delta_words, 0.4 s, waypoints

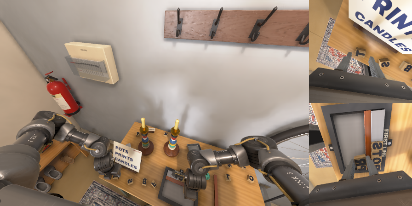R 180 762 136, 0 100 0, 21 0 98, 33. L -250 767 209, 1 100 0, 100 -1 -5, 52. Base. Camera 821, 0 65 76, 100 0 0

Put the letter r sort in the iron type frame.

R right 12 down 19 near 8 cw 8 close 33 L right 0 B500500500
